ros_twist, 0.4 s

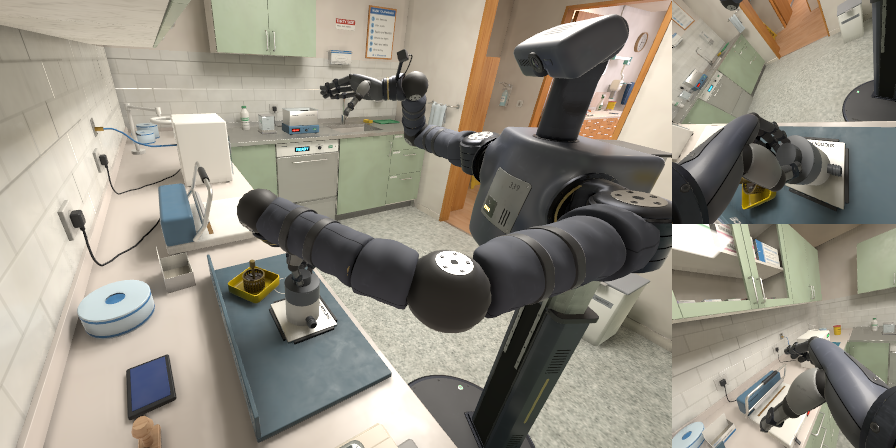R 481 -321 463, 81 28 -51, 52 -74 42, 96, tips 15 -12 123, 21 106 124, 4 106 125, -13 107 122, -28 104 102. L 566 50 137, 0 -1 -100, 47 88 -1, 29, tips 24 -25 124, 22 -71 126, 2 -67 125, -12 -62 122, -28 -64 110. Camera 540 604 550, -7 -89 -46, -100 6 4

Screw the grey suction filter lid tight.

right_twist: {linear: {x: 0.000, y: 0.000, z: 0.000}, angular: {x: 0.00, y: 0.00, z: 0.00}}
right_gripper: {position: 0.096}
right_thumb: {thumb_x: 0.000, thumb_y: 0.000, thumb_z: 0.000}
right_index: {index_x: 0.000, index_y: 0.000, index_z: 0.000}
right_middle: {middle_x: 0.000, middle_y: 0.000, middle_z: 0.000}
right_ring: {ring_x: 0.000, ring_y: 0.000, ring_z: 0.000}
right_little: {little_x: 0.000, little_y: 0.000, little_z: 0.000}
left_twist: {linear: {x: 0.000, y: 0.001, z: 0.001}, angular: {x: -0.01, y: 0.00, z: 0.31}}
left_gripper: {position: 0.037}
left_thumb: {thumb_x: 0.014, thumb_y: 0.057, thumb_z: 0.012}
left_index: {index_x: 0.004, index_y: -0.047, index_z: 0.008}
left_middle: {middle_x: -0.005, middle_y: -0.028, middle_z: 0.005}
left_ring: {ring_x: 0.000, ring_y: -0.014, ring_z: 0.000}
left_little: {little_x: 0.000, little_y: -0.014, little_z: 0.000}
